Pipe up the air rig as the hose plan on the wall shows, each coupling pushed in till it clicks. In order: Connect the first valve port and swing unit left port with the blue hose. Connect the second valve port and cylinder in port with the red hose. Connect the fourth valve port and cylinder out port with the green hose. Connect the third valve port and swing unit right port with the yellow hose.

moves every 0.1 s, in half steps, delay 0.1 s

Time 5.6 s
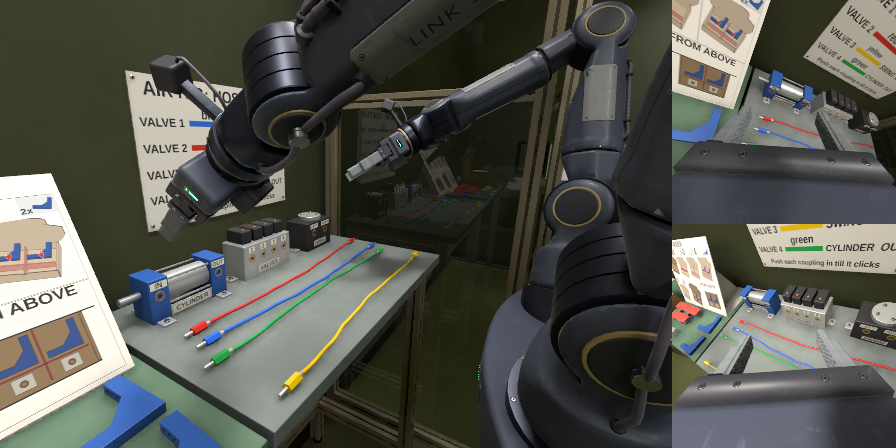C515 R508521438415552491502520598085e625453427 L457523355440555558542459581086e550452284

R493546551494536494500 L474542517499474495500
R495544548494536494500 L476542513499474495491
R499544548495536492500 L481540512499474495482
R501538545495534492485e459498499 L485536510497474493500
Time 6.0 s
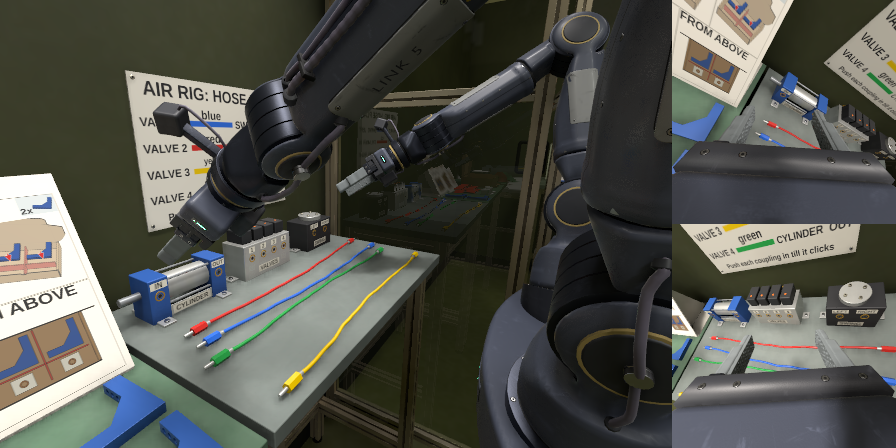C515 R506531449418556510528525593082e619455433 L451532359433558546524458588074e539452292

R504536540493534491477e458498496 L488534512497474493491e462506536
R505534538493536491500e460500497 L491532511497474493500
R508534537496536491491e461502500 L493530508494474494490
R510530534496534491500 L497522510494476494500
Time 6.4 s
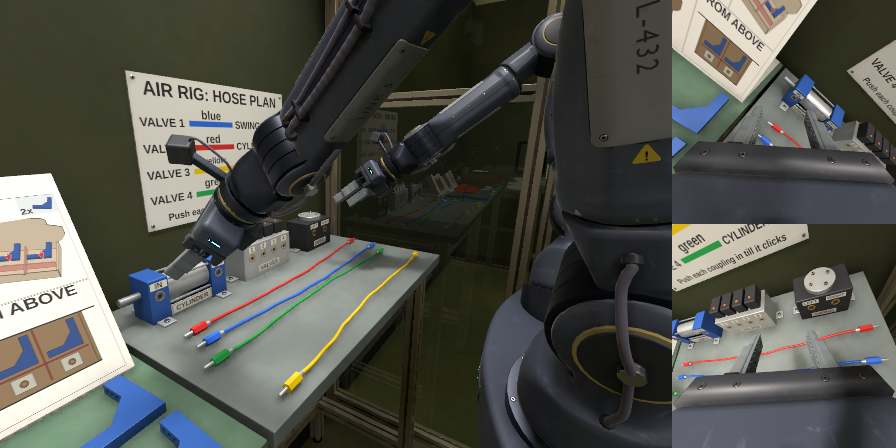C515 R506540459427562528553527580059e610455433 L448540361428562531504459591056e531453300

R512528530493534491492 L498522511494476494491
R512524526493534491500 L501520510494476494500
R513520524496534491492 L503516511494476494491
R515518523496534491500 L505514512495476492500
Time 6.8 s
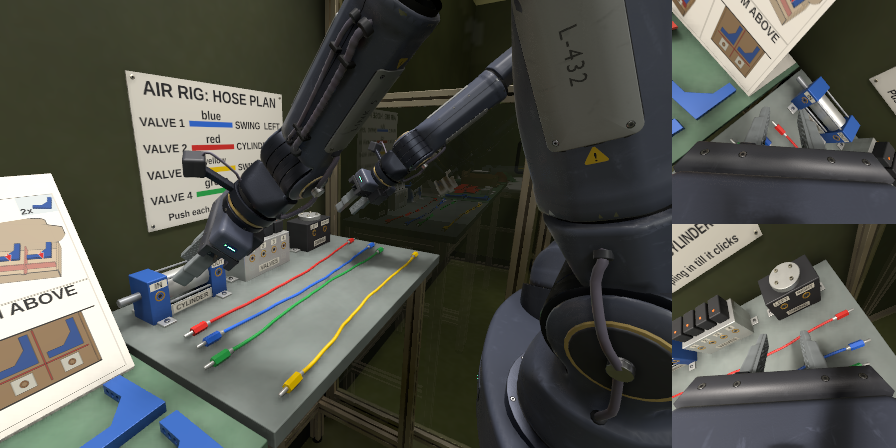C515 R508546466440568543574525563042e603456434 L447546364427567514485464592037e526454309

R514516520493536491494 L507512511495474492500
R516514516493536491500 L507510511493476491500
R515512514493534491500 L509508512493476491500
R514510511495534492500 L511506513493476491500
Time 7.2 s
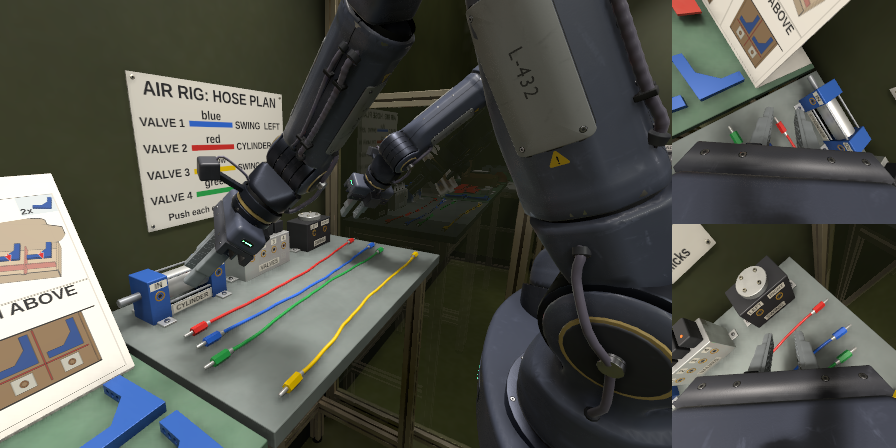C515 R511550470458574553589522539028e596457434 L448549367430571498466469589028e522457317

R514510511495534492500 L512506514493476491500
R515508509492534493500 L512506514494476490500
R516506507492534493500 L512506514494476490500
R516506505495536492500 L515506514494478490500
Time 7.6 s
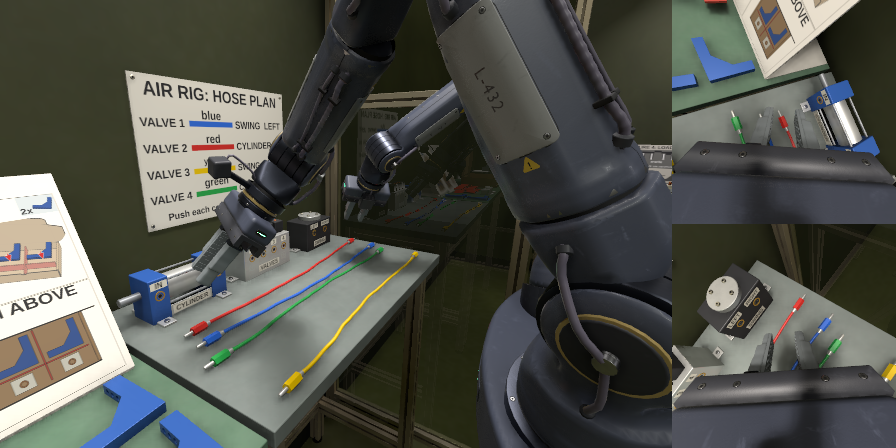C515 R514553473477578558597518514028e590459435 L450550370437576482448477582028e519459326

R514506504496534491500 L515506514494478490500
R514502504496534491500 L515506514494476490500
R517502503495534492500 L518506513494476490500
R516502500495534492500 L519506511493478489500
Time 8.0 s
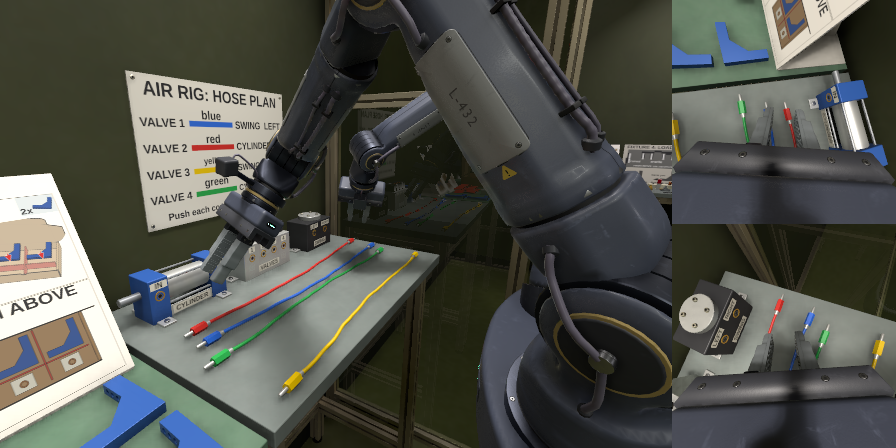C515 R517554474498581558599512487028e583462435 L453552373448579468433485572028e516463334

R516502500496534491500 L518506513493478489500
R516502500497534489500 L518506513493478489500
R515500502497534489500 L517506510494480490500
R512498500498528492500 L514504508495486492500
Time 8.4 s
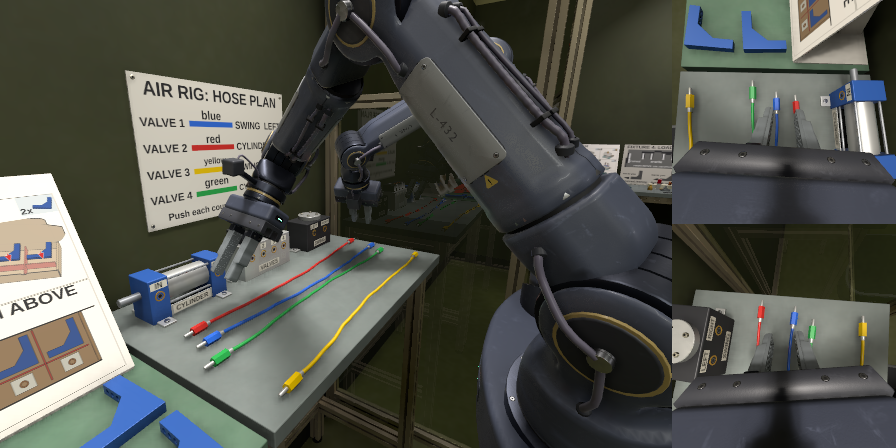C515 R520555475518583553592504462028e577466435 L457554376462581456420495560028e513469342

R510498499499520495500 L510502503497490493500
R507500500499512497500 L506502501498494496500
R504500500501504498500 L503500499
hold
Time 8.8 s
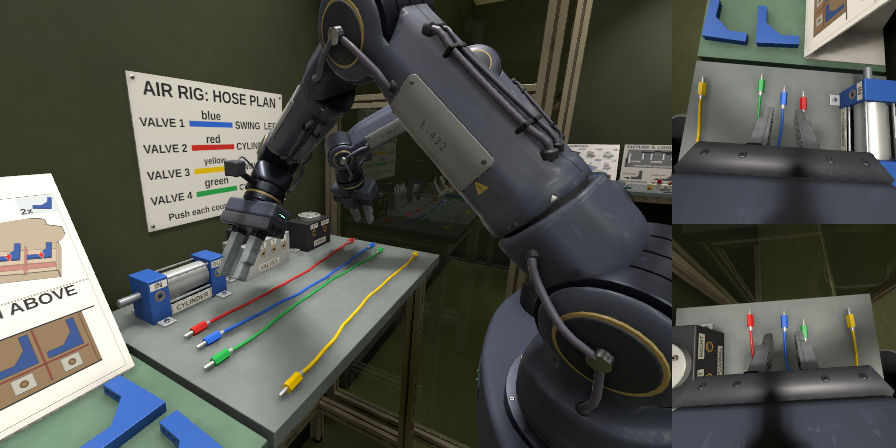C515 R522555475530582548585500448028e573468435 L459554378469582451415500553028e512472345

hold
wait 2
L502498497
hold
R501498498
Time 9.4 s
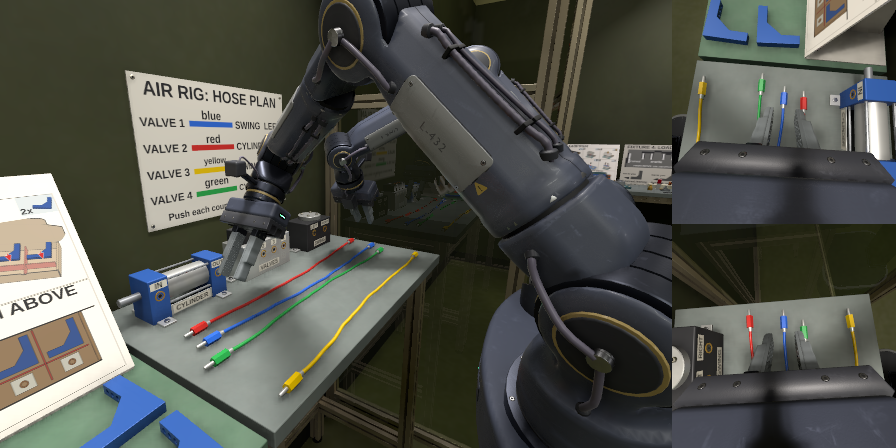C515 R522555475531582549585499448028e572469435 L459554378469581451415501553028e512472345

L501498498
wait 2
R508518510 L495520488
R514540520 L487542478
R515554525500502500500 L483554474502500501500
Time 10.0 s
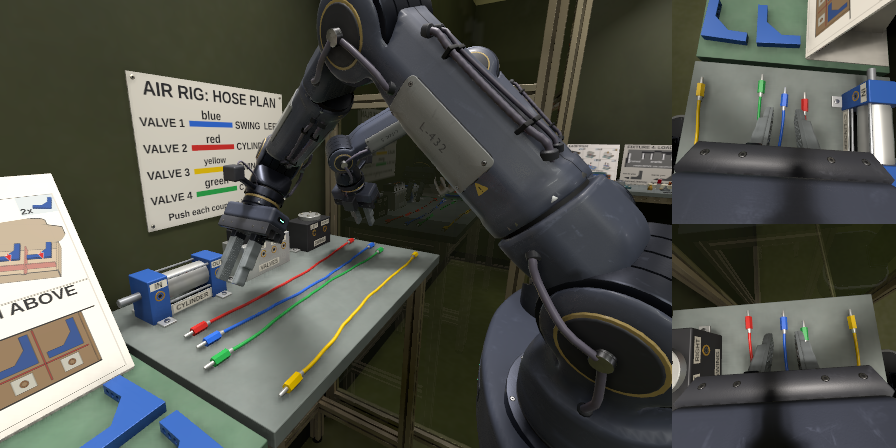C515 R523558477531582549585499448028e572469436 L458557376469581451415501553028e511472345

R518558529501504503500 L482558471
R520558528 L483558469
R517552526 L484556472
R512544519500500500500 L489544479
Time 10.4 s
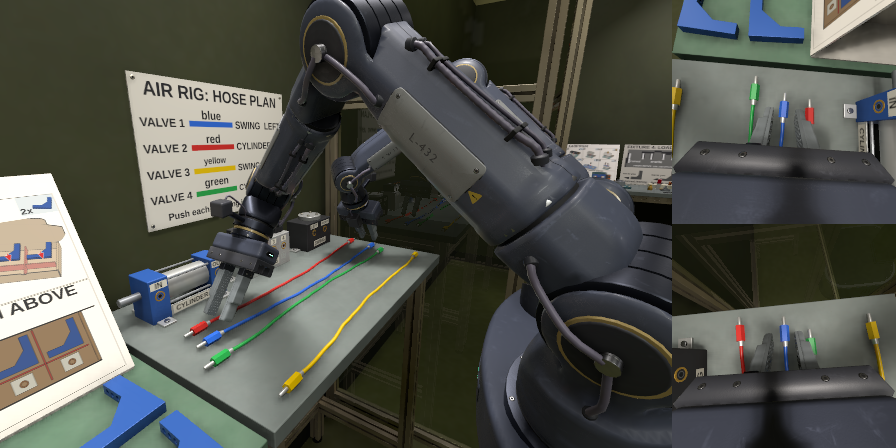C515 R527570483531582548584500446028e570473440 L454570370469582451415500553028e507476345

R508530510 L494530487
R505514503 L498516492
L500504496
hold
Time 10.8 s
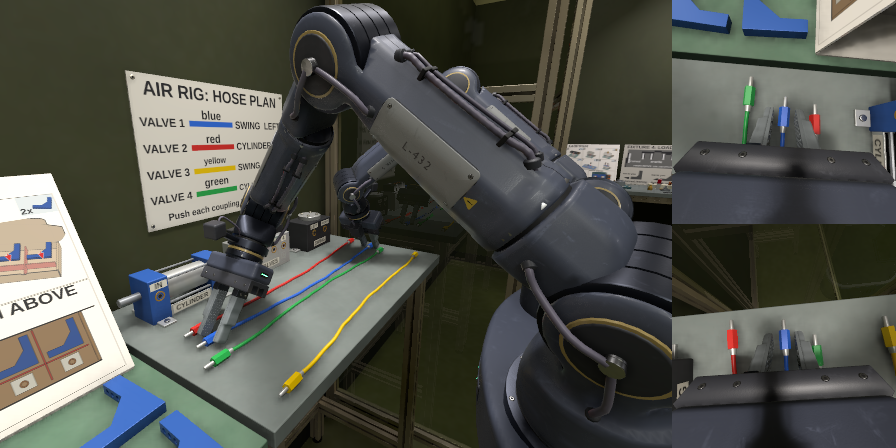C515 R528576485531582548584500446028e568477442 L452576367469582451415500553028e505479345

R503498499500500500472 L502498501500500500472
hold
hold
R501498498 L501498498
hold
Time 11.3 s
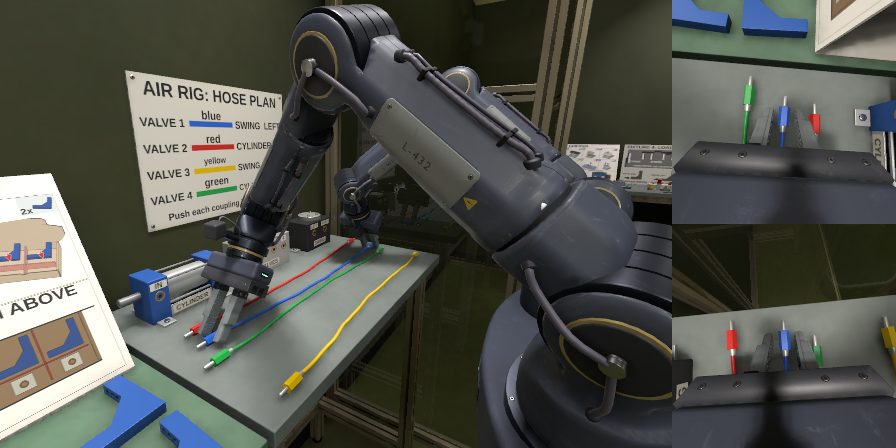C515 R528576485531582548584500446023e568477442 L452576368469582451415500553022e505479345

hold
hold
hold
R502482497500492500500 L504480500500510500500
R500462496500482500500 L507462504500520500500
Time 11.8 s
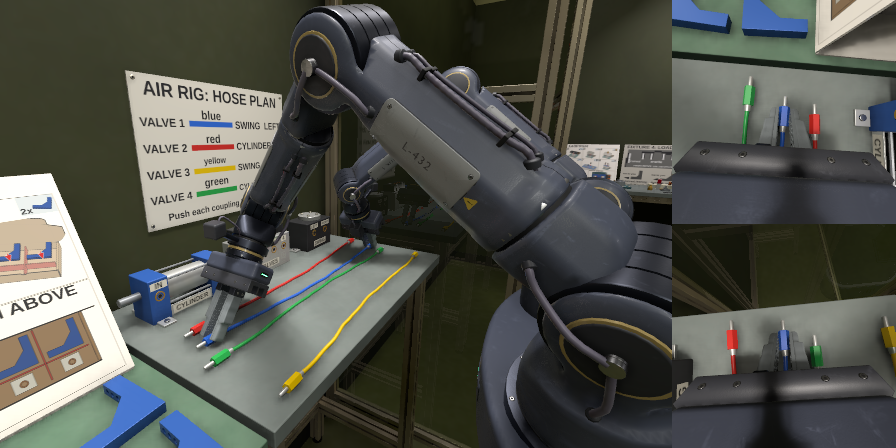C515 R528576485531582548584500446013e568477442 L452576368469582451415500553013e505479345

R496452495502472501500 L507454509502528501500
R492454498500466500500 L502454513500532500500
R487458499500464500500 L498456515500534500500
R485464502500466500500 L496464519500536500500
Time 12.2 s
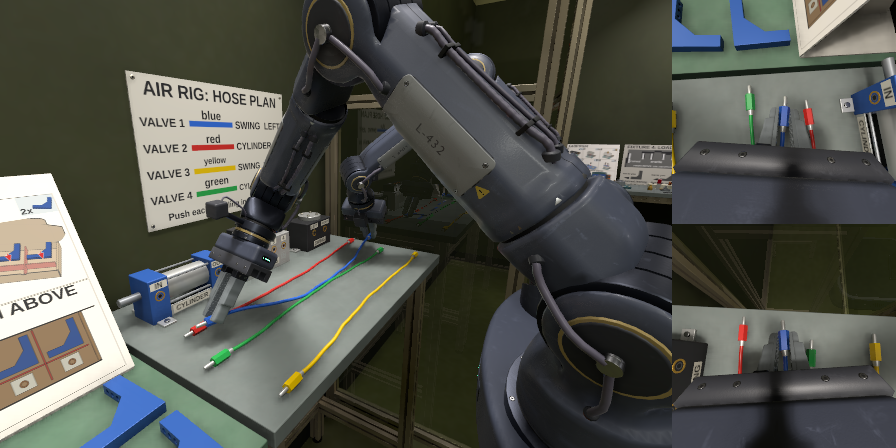C515 R527566485519582554594500466013e576469440 L453566370459582459430500571013e510470339

R482466503500464500500 L496468519500536500500
R483470501500464500500 L495470520500534500500
R481472500500464500500 L496472523500536500500
R482478499500466500500 L499476525502536501500
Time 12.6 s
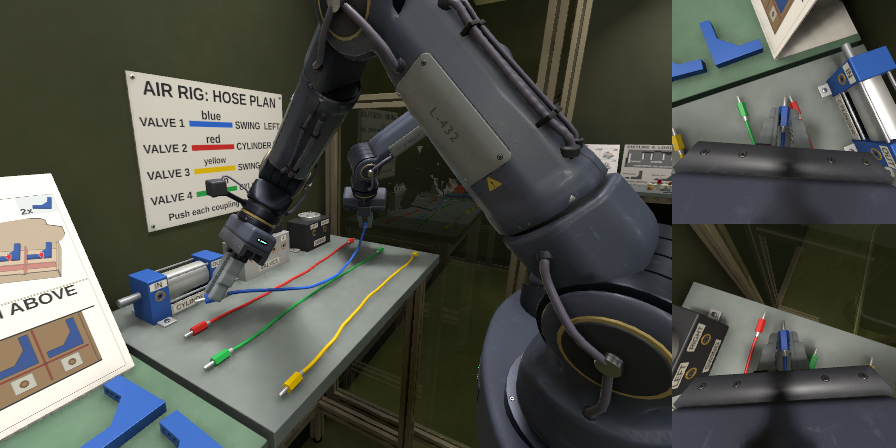C515 R523560485506582557599500489013e582466439 L452560374451582470448500586013e512467335

R480482498502464501500 L501482529502536501500
R479486497500464500500 L502486532500534500500
R477490496500466500500 L505490535500534500500
R474494494499464502500 L506494541502536501500
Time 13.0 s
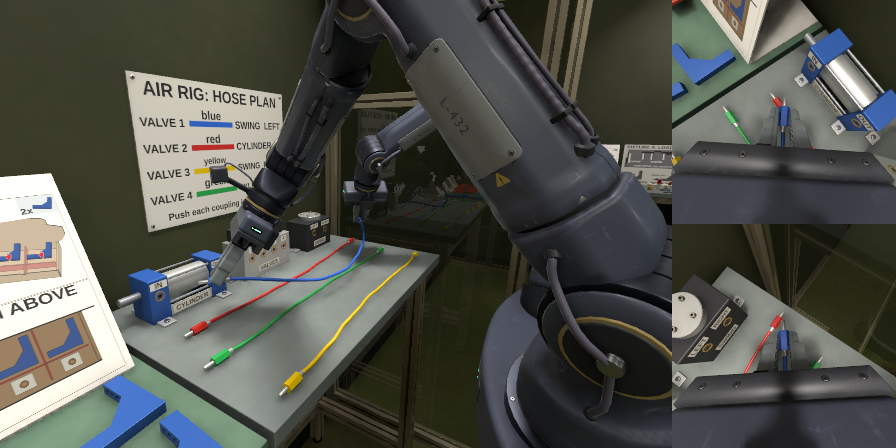C515 R518556485491582557599500516013e587463440 L452556381444582484473500596013e513465331

R476496490499464502500 L511498544502536501500
R477498488500464500500 L516500547500536500500
R474500485500464500500 L519500553500536500500
R474500482500466500500 L522500557500534500500
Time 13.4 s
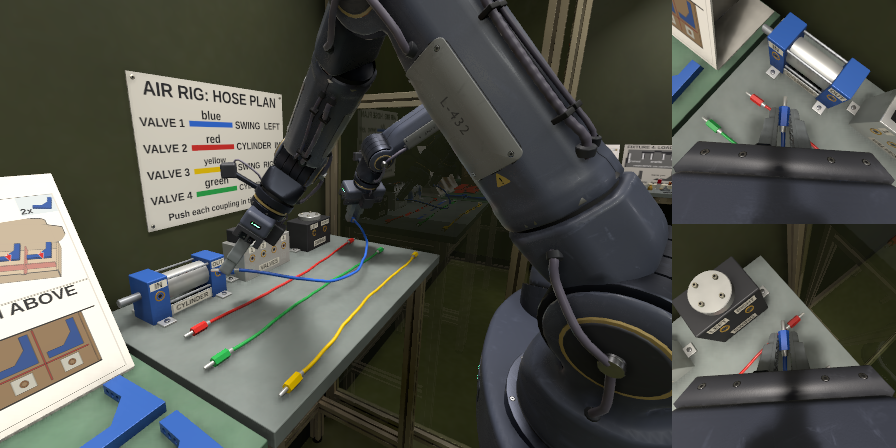C515 R512556483476582552591500543013e590463441 L454556390442582500500500600013e513464330

R474500477500466500500 L529500561500534500500
R473502475500464500500 L536502568500536500500
R474504473499464502500 L540502573502536501500
R473508470499466502500 L542506574502534501500
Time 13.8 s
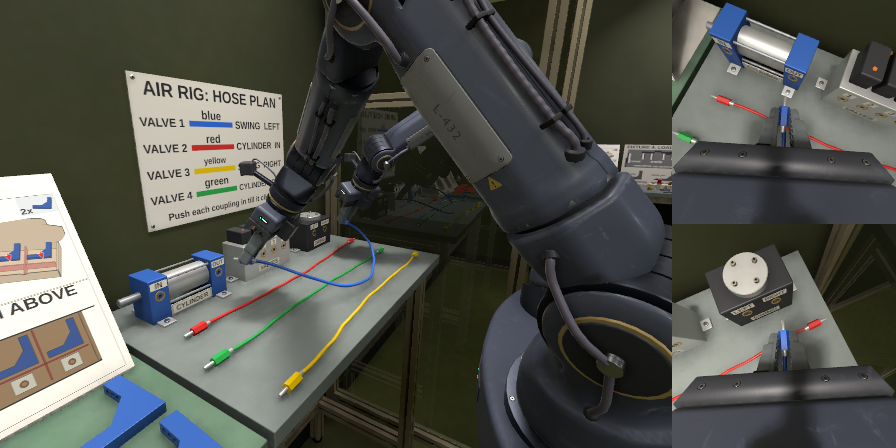C515 R506556479463582544576499565013e592464443 L460556404444582515526500596013e513466333

R471516474500468500500 L532516568500532500500
R471526483500470500500 L517528557501526498500
R473534491500478500500 L503536539501518498500
R479534499500488500500 L496534523502512501500
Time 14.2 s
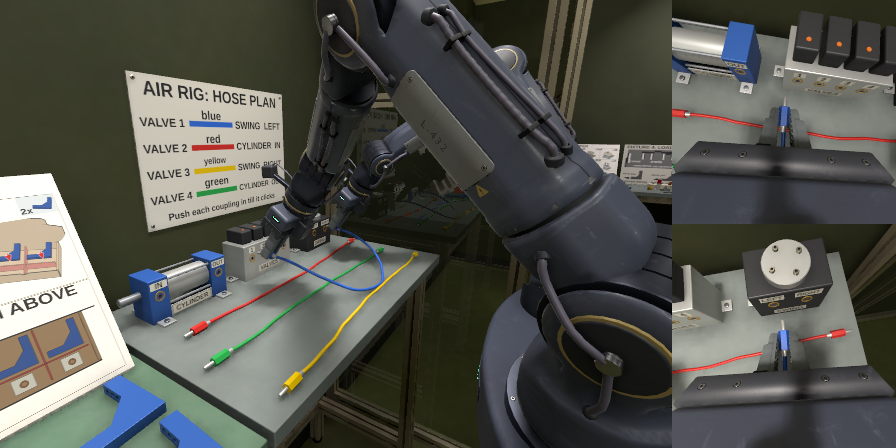C515 R500560474453582533558500582013e591467447 L466560419449582528548500588013e510470339

R490518501 L497520510502506501500
hold
R502498497
hold
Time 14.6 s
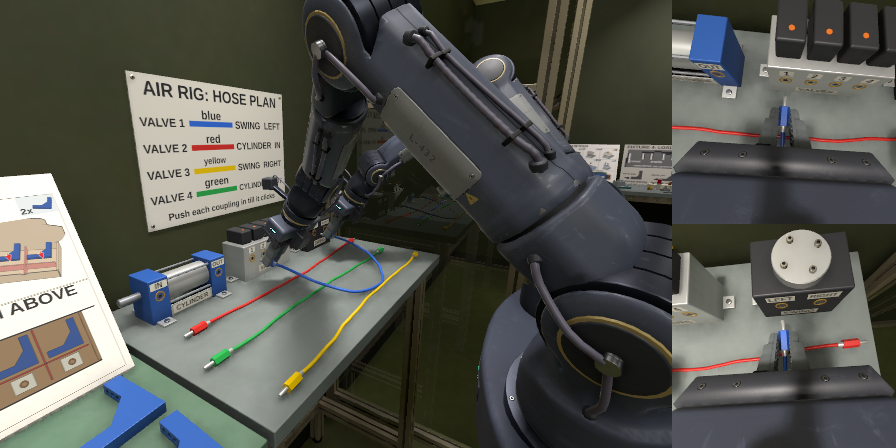C515 R497565474452582531553500585013e588470449 L465565423451581531553500585013e508473341

R501500498
hold
R496498502500498500500 L495498501
R486498508 L484498507498500499500
R482498510 L478498510
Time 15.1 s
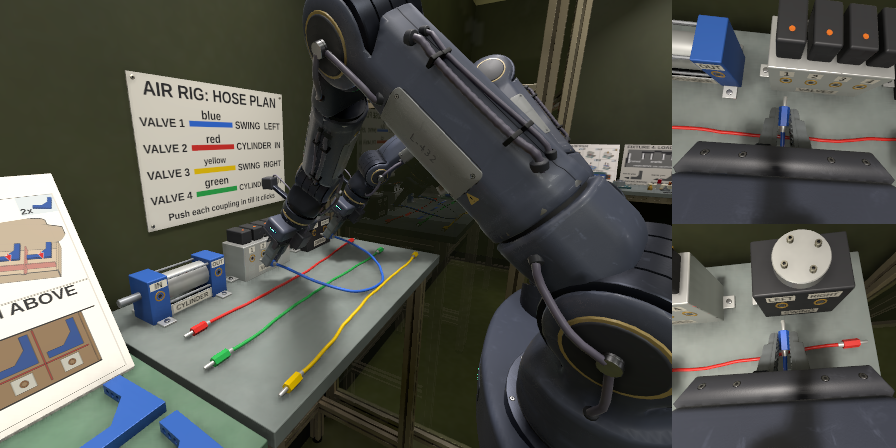C515 R496565475451582530553500585013e588470449 L465565423451581531553500585013e508473341

R483498509 L480500509500500500500
R486498508 L484498507
R487498506 L487498506
R488496505 L490498506
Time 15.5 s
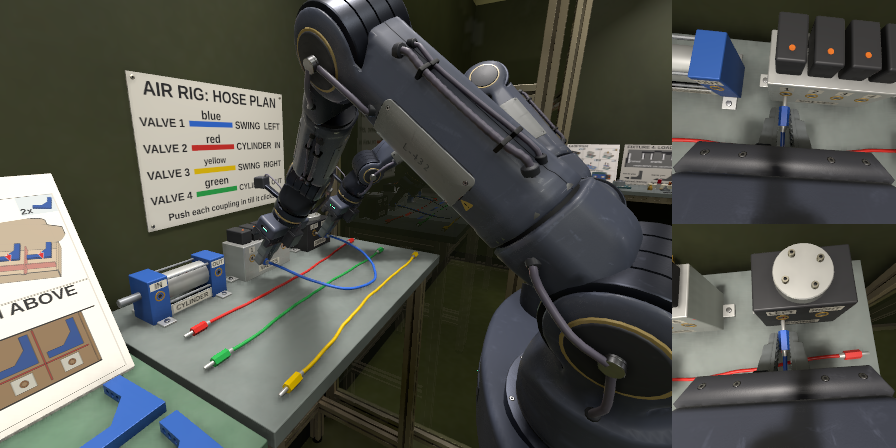C515 R493565477451582530553500585013e586473451 L461565425451582530553500585013e506476343

R495498501 L495498501
hold
hold
R491498504 L491498504
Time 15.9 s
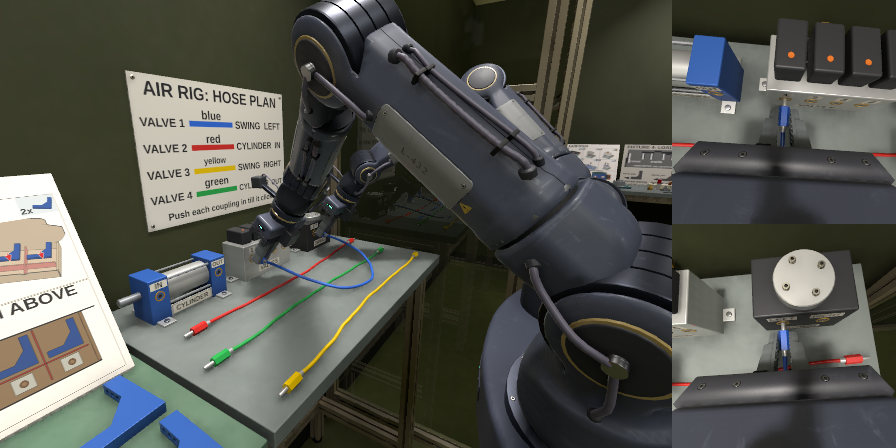C515 R491565478452582530553500585013e585474452 L459565426452582530553500585013e505477343

R486498508 L483498509
R482498510501500503500 L480498509
R482498510 L482498510
R479498511 L479498511
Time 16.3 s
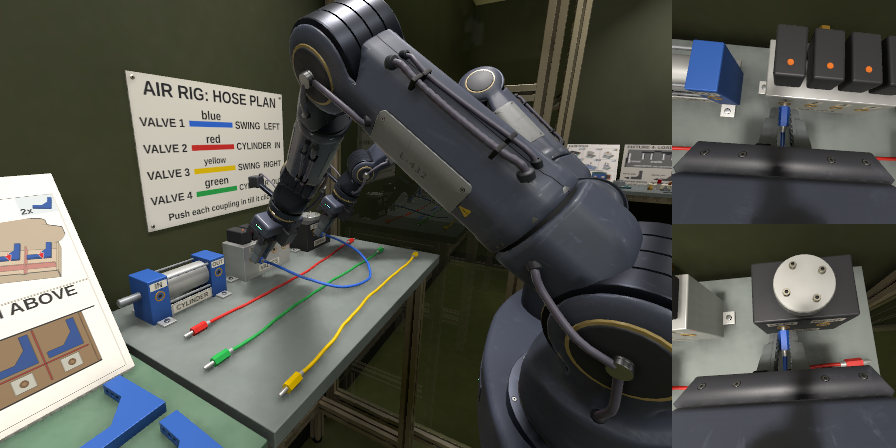C515 R490565479452583530553500585013e584475452 L458565427452583530553500585013e504478344

R479498511 L479498511
R486498508 L484498507
hold
hold
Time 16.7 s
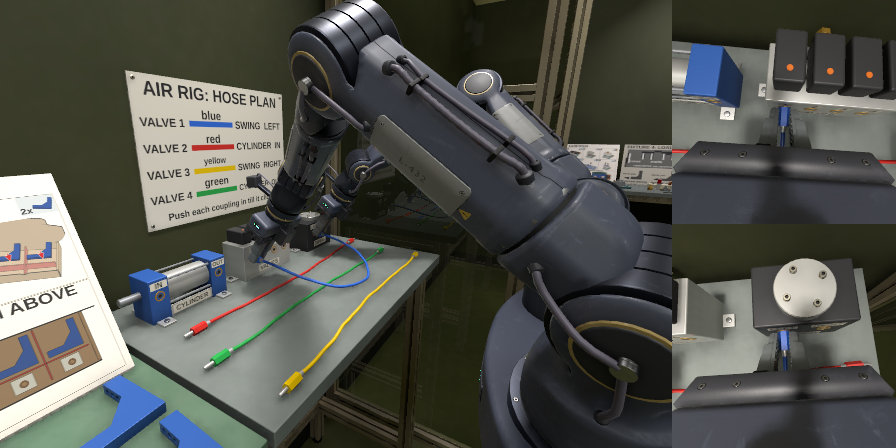C515 R489565479453583529553500585013e583476453 L457565428452583529553500585013e503480345

R491498504 L491498504
R497498501 L497498501
R501498498 L498498499
R502498497 L501496498
L501496498
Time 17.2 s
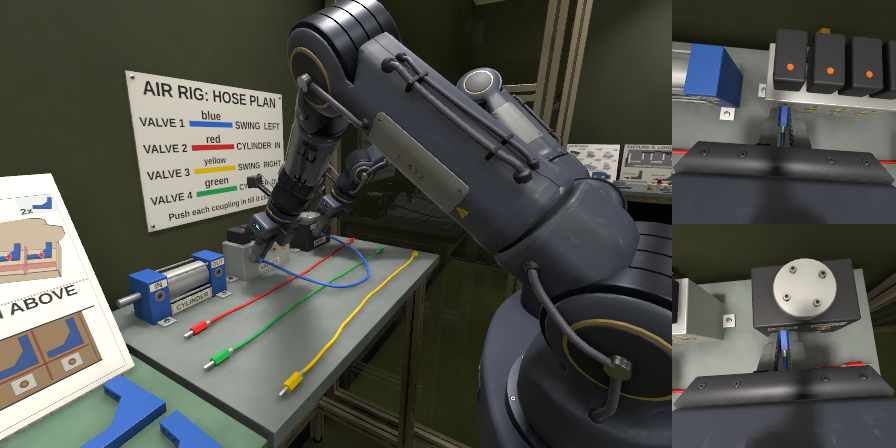C515 R489565479452582530553500585013e583475453 L457565428452582530553500585013e504479344

hold
hold
R501498498500498500512 L501496498501500503512
hold
